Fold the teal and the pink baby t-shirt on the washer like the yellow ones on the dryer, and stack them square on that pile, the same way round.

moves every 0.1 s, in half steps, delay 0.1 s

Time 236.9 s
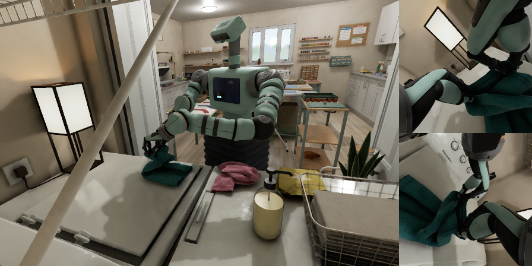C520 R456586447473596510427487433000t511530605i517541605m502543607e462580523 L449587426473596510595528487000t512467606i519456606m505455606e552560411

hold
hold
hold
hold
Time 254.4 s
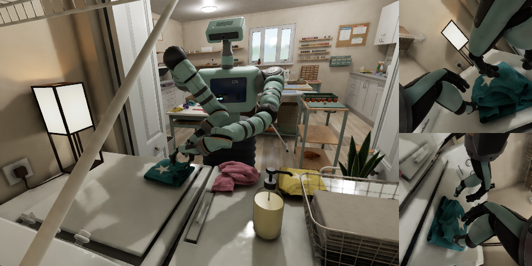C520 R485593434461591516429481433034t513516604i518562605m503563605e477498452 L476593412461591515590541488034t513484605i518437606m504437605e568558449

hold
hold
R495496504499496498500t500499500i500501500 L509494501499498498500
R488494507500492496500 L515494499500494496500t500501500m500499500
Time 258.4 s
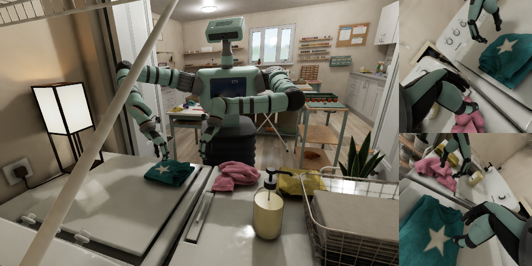C520 R456591424499600500571501429035t512515604i518563606m503563605e411508494 L502591426499600500549500587035t512485605i518437606m504436605e589542439

R509504490500478500500 L487506516500480500500
R512506491500480500500 L484508515500480500500
R515508490498480501500 L480510514500480500500
R515508490498480501500 L478510515500480500500
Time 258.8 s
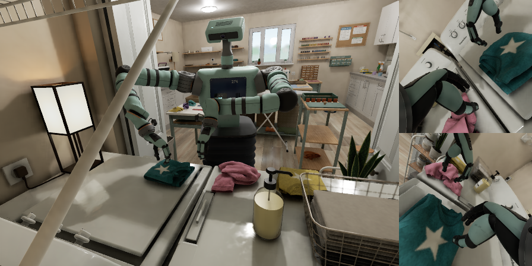C520 R458593421500600501582500442035t512515604i518563606m503563605e411513490 L499593429500600500535500594035t512485605i518437606m504436605e582543440

R516508492500482500500 L475510514500482500500
R517510494500482500500 L473510514500482500500
R519508493500484500500 L473512514500484500500
R519508493500484500500 L475512514500484500500
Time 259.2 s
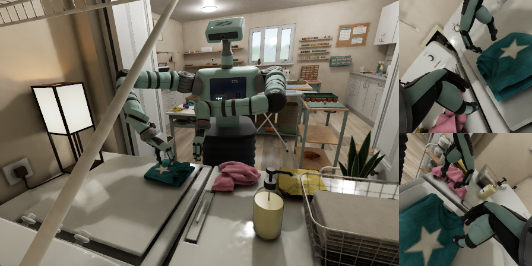C520 R461595419500600500589500455035t512515604i518563606m503563605e413517486 L493596431500600500521500598035t512485605i518437606m504436605e572544442

R519508493498484501500 L475510512500484500500
R519510493498486501500 L475510512498486501500
R519508493500486500500e514510475 L475510512498488501500e458492518
R518508495500486500500 L476508509500488500500e457478516
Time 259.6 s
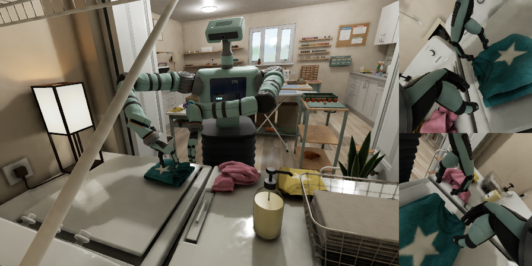C520 R465598416500600500594500466035t512515604i518563606m503563605e415521481 L487599434500600500509500600035t512485605i518437606m504436605e563545447

R516506496500488500500 L478508509500488500500e462482519
R516506496500490500500 L480508510500488500500e463488521
R516504496498490501500e506522489 L482506509499490503500e467492519
R513504499501492502500e505524492 L483504506499492503500e470496518
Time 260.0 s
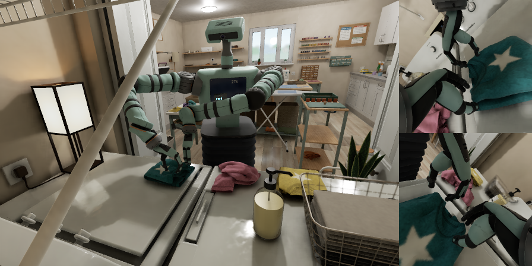C520 R468600415500600500597500475035t512515604i518563606m503563605e418523477 L482602435501600500499500600035t512485605i518437606m504436605e555541450

R508500499501496502500 L491500504500494500500
L500498504500498500500
R503498503
hold
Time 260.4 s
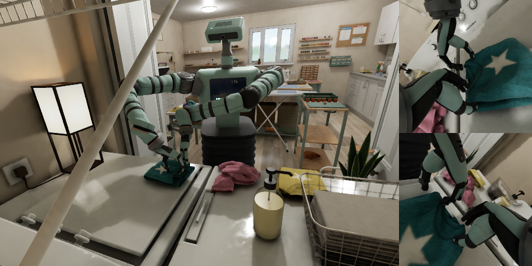C520 R469601414500600500598500479035t512515604i518563606m503563605e419526476 L479603436500600500495500600035t512485605i518437606m504436605e551541453

hold
hold
R503496501 L504498500
hold
L504496500
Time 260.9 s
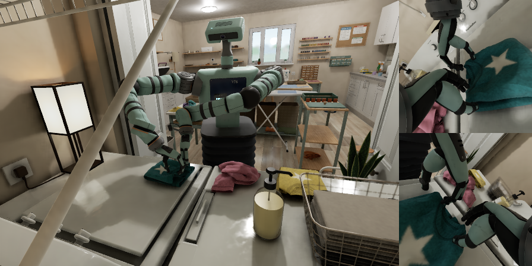C520 R469601414500600500598500478035t512515604i518563606m503563605e419526476 L479603436500600500495500600035t512485605i518437606m504436605e551541453

hold
hold
R503496503
R503500501 L503500501
R503506501 L503504501
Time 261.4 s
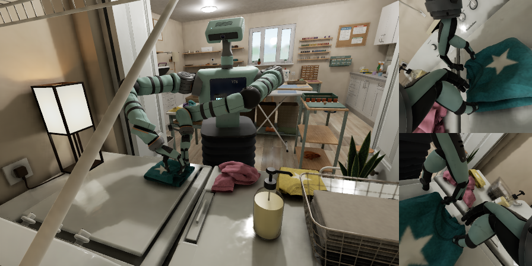C520 R470601414500600500598500478035t512515604i518563606m503563605e419526476 L479603436500600500495500600035t512485605i518437606m504436605e551541453

R503512501 L501508502
R502514499 L501512502
R500516500 L500514500
R500520500497500499500 L500516500
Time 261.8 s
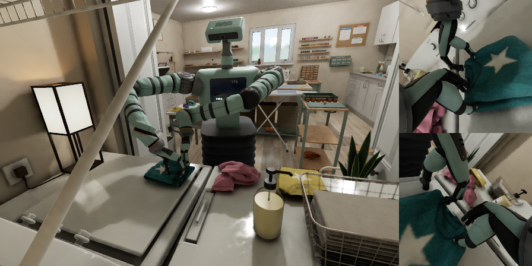C520 R470604414500600500598500479035t512515604i518563606m503563605e419528475 L479605435500600500495500600035t512485605i518437606m504436605e551542453

R500518500 L503514501
R502512499e502524499 L503510501
R503508501 L503506501
hold
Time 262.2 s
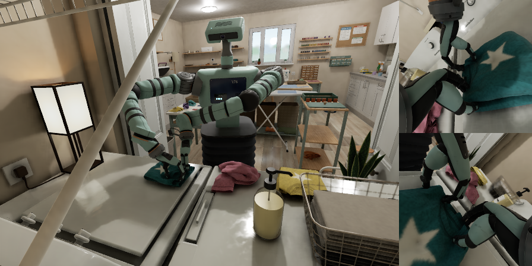C520 R469609413500600500598500479035t512515604i518563606m503563605e419532475 L479609435500600500495500600035t512485605i518437606m504436605e550544454

hold
hold
L503498501
R503500501 L501500502
R503502501 L501502502
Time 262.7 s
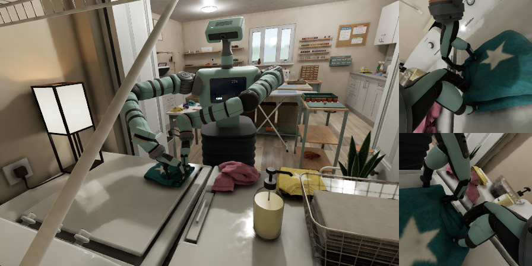C520 R469609414500600499598500479035t512515604i518563606m503563605e419533475 L479609435500600500495500600035t512485605i518437606m504436605e550544454

R501502504 L503502503
R501504504 L503502503
R503504501 L503502501
L503502501
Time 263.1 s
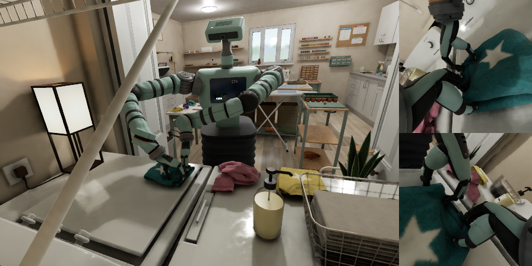C520 R469611414500600499598500479035t512515604i518563606m503563605e419533475 L479611435500600500495500600035t512485605i518437606m504436605e550545455

L503502503
R501502502
Rt501501500 L503500501i500499500
hold
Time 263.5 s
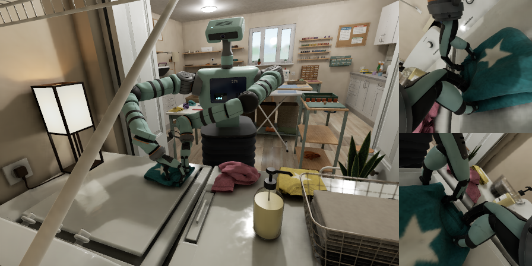C520 R469611413500600499598500479035t512515604i518563606m503563605e420534475 L479611435500600500495500600035t512485605i518437606m504436605e550546455

L501500502
R503502503 L501502502
hold
L503500501m500501501
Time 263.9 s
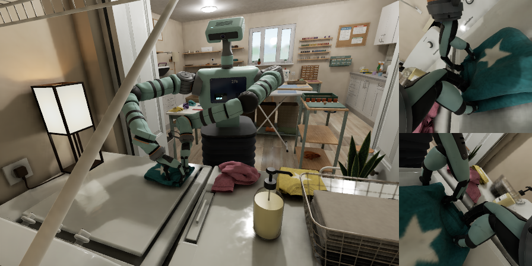C520 R469611414500600499598500479035t512515604i518563606m503563605e420534475 L479612435500600500495500600035t512484605i518437605m504437605e550546455

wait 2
Rt501505500i500494500m500495500 Lt500495500i500505500m500505500
hold
Ri500494500m500495500 L503502501t500495500i500506500m500505500
R503502501t500505500i500494500m500495500 Lt500495500i500506500m500505500
Ri500494500m500495500 L503502503t500495500i500506500m500505500
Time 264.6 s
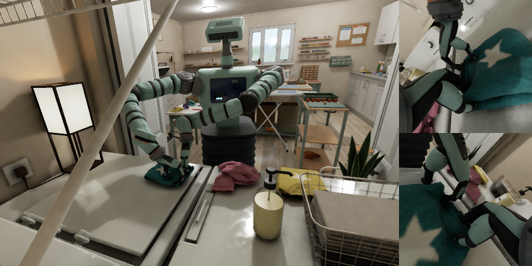C520 R469611414500600499598500478028t512517604i518558606m503558605e420534475 L479612435500600499495501600027t513481605i518441606m504441605e550546455

Rt500505500i500494500m500495500 Lt500495500i500507500m500505500
Rt500505500i500493500m500494500 Lt500495500i500507500m500505500
Rt500506500i500493500m500494500 Lt500495500i500508499m500505500
Rt500506500i500493500m500494500 L501504504t500494500i500509499m500505500
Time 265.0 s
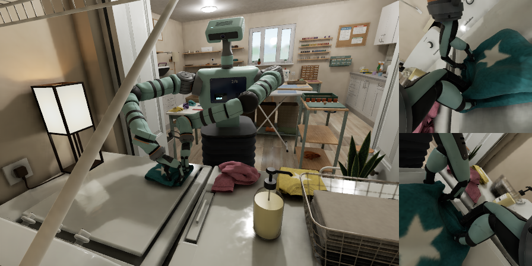C520 R469611414500600499598500478020t512520605i518551606m503553606e420534475 L479612435500600499495501600017t513476605i518447606m504446605e550546455

R501504502t500504500i499492499m500494500 Lt500494500i500509499m500505500
R501504502t500502499i499491498m500493499 L503504503t500493499i500503499m500505500
Ri500491497m500493499 Lt500492499m500505500
R501502502m500493499 Lt500492499m500506499
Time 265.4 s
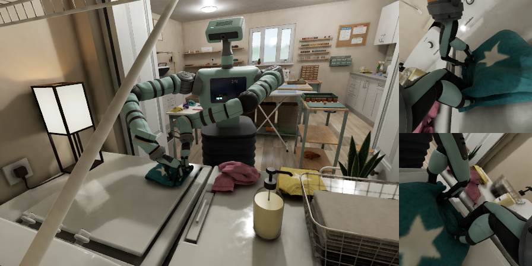C520 R469611414500600499598500478012t512521605i518545606m503547606e420534475 L479611435500600499495501600008t512472605i518451607m504451606e550546455

Rt500502500m500493499 Lt500494499m500501499
Rt501507499i499499499m500498498 Lt501489496i499509497m500504498
Rt501517496i498493497m501496497 Lt503480492i499515495m500507497
R502504499t502525492i498488494m501493495 Lt504474488i498520492m500510496
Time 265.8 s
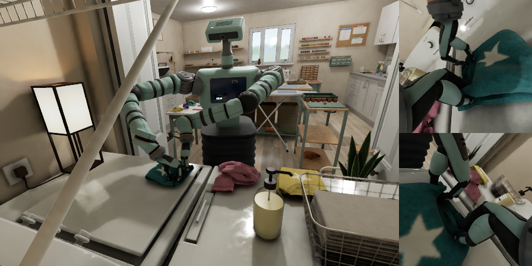C520 R469611414500600499598500479007t513521605i518539604m503541606e420534475 L479612435500600499495501600004t512468605i518451606m504452605e550546455

Rt503525491i498486494
R501502502m501492496 L501506504
Rt503524491i498486492m501492496
Rt503525491i498486493m501491496 L501504504
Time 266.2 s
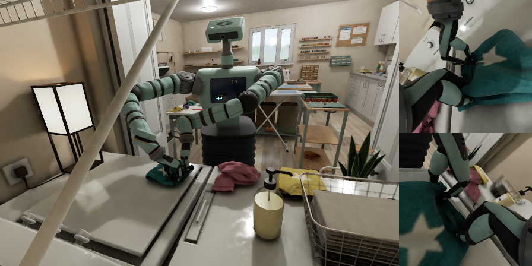C520 R469611414500600499598500478001t513526604i517537604m503541605e420534475 L479612435500600499495501600002t512468605i520454606m503453605e550546455

hold
Rt503525490m502490495
Rt503526490i497485492
Rm502490495
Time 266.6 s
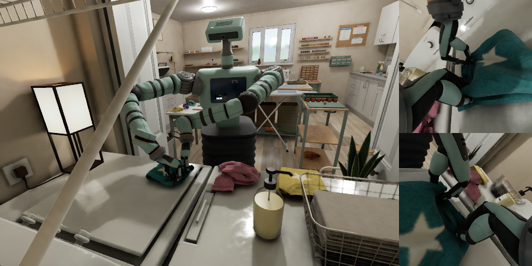C520 R469611414500600499598500479000t513526604i518538604m502540605e420534475 L479612435500600499495501600002t512468605i520454606m503453605e550546455

L501506504
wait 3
L501504504
hold
hold
L503506503
hold
Lm501509496
hold
hold
R501500502 L501500504
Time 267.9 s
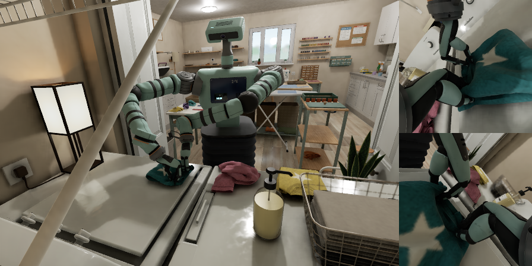C520 R469611414500600499598500479000t513526604i518538604m504540606e420534475 L479612435500600499495501600002t513468605i520454606m504453605e550546455

R501494502 L500494504
R500486500 L500488504
R500482500 L501480504
R501478502 L501476504
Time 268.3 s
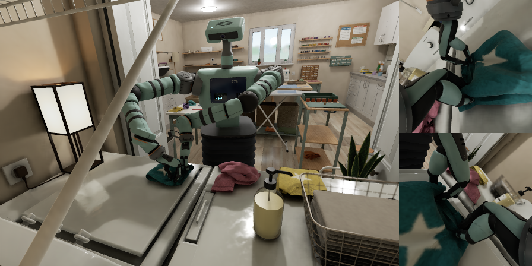C520 R469610414500600500598500479000t513526604i518538604m504539606e419533475 L479611435500600500495500600002t513468605i520455606m504453606e550545455

R501474504 L501474504
R501476504 L503476503
R501478502 L503478501
R501482502 L501480502
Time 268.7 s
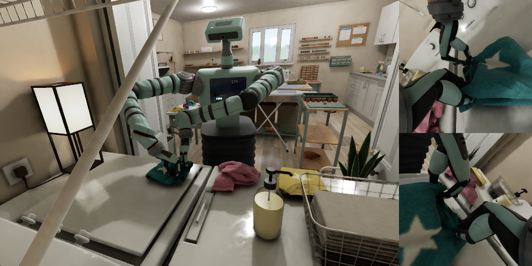C520 R469605414500600499598500478000t513526604i518538604m504539605e418531476 L478606435500600500495500600002t513468605i520455606m504453606e550543454

R501486502 L501484502
R501490502
hold
L503496503
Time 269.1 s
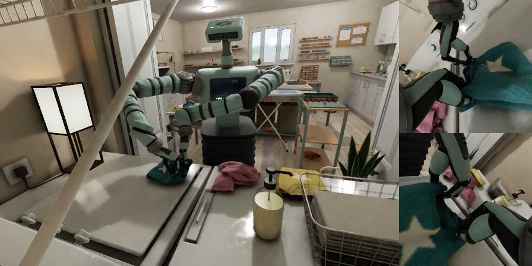C520 R468603414500600499598500478000t513526604i518538604m504539605e418529477 L478603435500600500495500600002t513468605i520455606m504453606e550541454

hold
hold
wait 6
R503486501 L503486503500502500500
R503474501500502500500 L503474503500504500500e498474494
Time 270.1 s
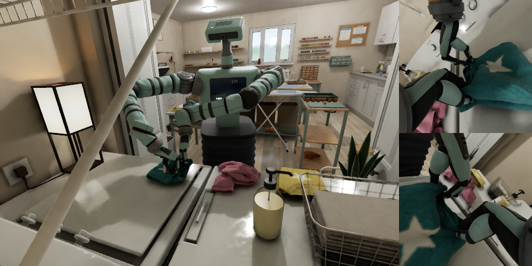C520 R468603414500600500598500478000t513526604i518538604m504539605e418529477 L478603435500600500495500600002t513468605i520455606m504453606e550541454

R503468503500504500500 L503468503500504500500e500462494
R501466504500506500500 L506466504500506500500e503468492
R501464504500506500500 L506464504500506500500
R503462503500506500500 L506462504500506500500
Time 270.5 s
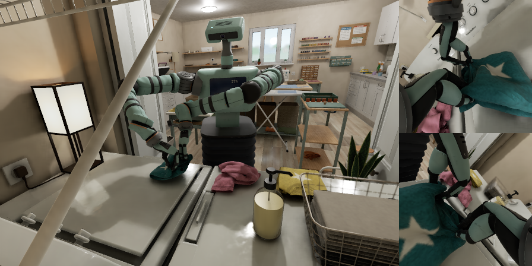C520 R468596414500600499597499475000t513526604i518538604m504539605e417526478 L478596435500600500499500600002t513468605i520455606m504453606e551535452

R503462503500506500500 L507462502500506500500e510466492
R504460505500506500500 L509460501500506500500e506454493
R502460506500508500500 L510458503502508499500
R502458506500508500500 L510458505502510499500e519482488
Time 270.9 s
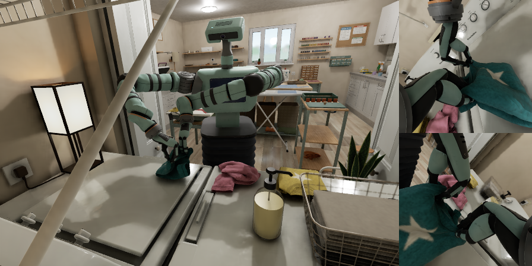C520 R469588414500600499596499470000t513526604i518538604m504539605e416521480 L480588435500600500504500600002t513468605i520455606m504453606e553527450

R503458507500510500500 L513458501500510500500e523488487
R505458507500514500500 L515460499500512500500e523488487
R508458505500518500500 L519458499500518500500
R514458508500522500500 L523458500500522500500
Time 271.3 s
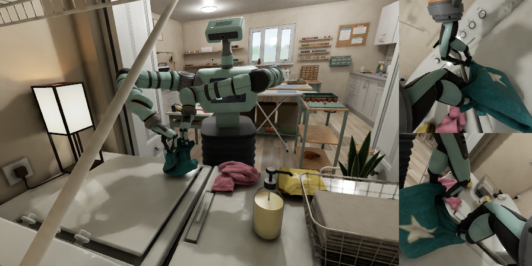C520 R469580415500600499592499461000t513527604i518538604m504539605e414516484 L482580435500600500513500599002t513468605i520455606m504453606e558523447

R516456509500524500500e502464512 L531456497500524500500
R521456509500524500500 L537456497500524500500
R527458509500524500500 L541458495500524500500
R531460509500526500500 L545460494500526500500
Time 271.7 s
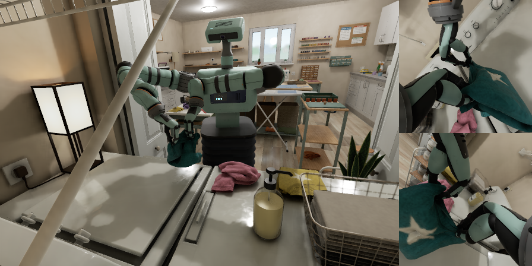C520 R473571417500600499584499445000t513527604i518538604m504539605e414508487 L488571434500600500531500595002t513468605i520455606m504453606e568519442

R532466511500526500500 L548468492502526499500
R534472511500526500500 L552472491500526500500
R538480509501528502500 L555480492500528500500
R542484510501528502500 L557486491502528499500
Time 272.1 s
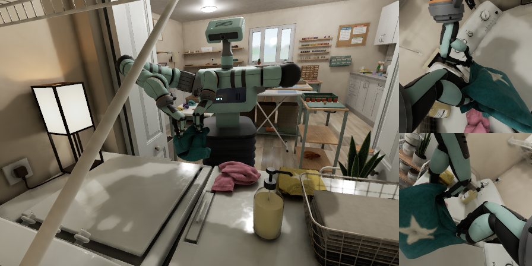C520 R479565419500600499571499430000t513527604i518538604m504539605e416502488 L499565432500600499550501587002t514468605i520455606m504453605e583518438

R550488509500528500500 L562488489502528499500
R557490508499530498500 L568490487500528500500
R564490510500530500500 L573492485500530500500
R570490510500530500500 L575492484502530499500
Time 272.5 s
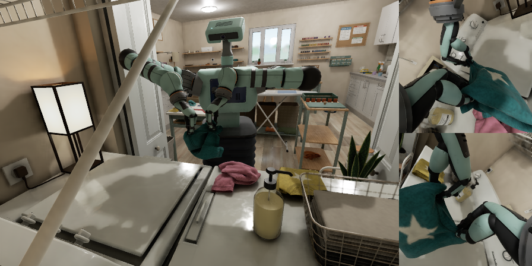C520 R490563420500600499554500416000t513527604i518538604m504539605e422496484 L512563429500600500567500574002t514468605i520455606m504453605e600522437

R572492509500530500500 L576492486501528497500
R572494509500528500500 L576494486499528498500
R571494507499528498500e572472453 L574494487500528500500e576526525
R569494508499528498500 L572496486500526500500
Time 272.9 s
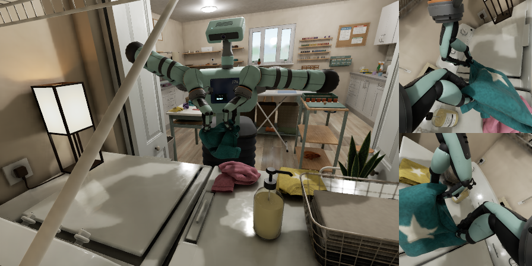C520 R506562421499600500535500406000t513527604i518538604m504539605e433490474 L529562425500600500582500557001t514468605i520455606m504454605e619527441

R567496507500526500500 L570496486500524500500m500509496
R563498508500524500500 L566496488500524500500
R560498507500522500500 L562498489499524498500
R559498508499522498500 L558498489499522498500
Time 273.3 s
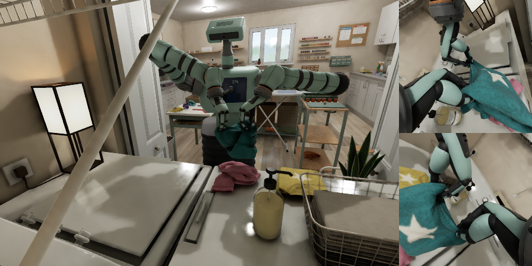C520 R521562423499600500516500401000t513527604i518538604m504539605e451484466 L544562422499600500591500541001t514468605i520455606m504454605e634531448

R557498508499520498500 L556498489501520497500
R556498506500518500500 L552498491502520499500
R553498505500518500500 L550498492500518500500
R550500507500518500500 L548500490499516498500
